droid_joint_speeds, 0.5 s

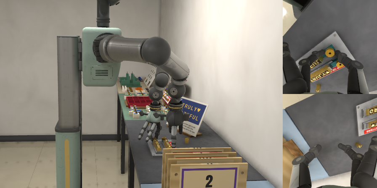R joints 101 68 -122 132 -68 -11 76, 363 -300 130, 2 5 -100, 26 96 5, 45, tips 0 -32 145, 23 103 129, 0 30 147, -23 101 131. L joints 79 14 -113 116 -71 -20 58, 326 34 44, -1 -1 -100, 67 74 -2, 25, tips 0 22 145, 23 -103 129, 0 -20 147, -23 -102 130. Torso joints 809. Base. Camera 52 -1687 611, 11 98 -19, 99 -11 2

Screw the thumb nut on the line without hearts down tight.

[0.00, 0.00, 0.00, 0.00, 0.00, 0.00, 0.00, 0.64, 0.000, 0.000, 0.000, 0.000, 0.000, 0.000, 0.000, 0.000, 0.000, 0.000, 0.000, 0.000, -0.01, -0.01, 0.00, -0.01, -0.01, -0.01, 0.07, 0.96, 0.000, -0.019, -0.007, 0.000, 0.012, 0.010, 0.000, 0.030, -0.011, 0.000, 0.007, 0.006, 0.000, 0.000, 0.000, 0.000]
